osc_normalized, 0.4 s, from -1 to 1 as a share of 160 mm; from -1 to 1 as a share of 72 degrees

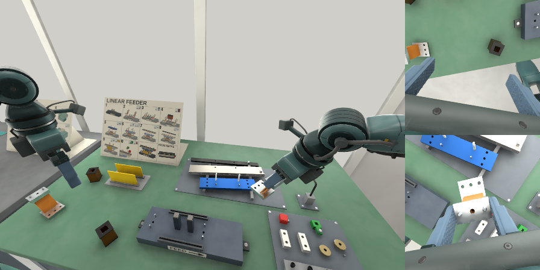R 454 -120 185, 27 25 -93, 70 -71 1, 50. L 329 410 235, 0 1 -100, -42 -91 -1, 110. Base. Head 11 31. Camera 118 18 511, 84 17 -52, 20 -98 0

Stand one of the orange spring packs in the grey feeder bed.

[-0.289, 0.423, -0.131, 0.002, 0.002, 0.310, 0.29, 0.000, 0.000, 0.000, 0.000, 0.000, 0.000, -1.00, 0.000, 0.000, 0.000, 0.000, 0.000]
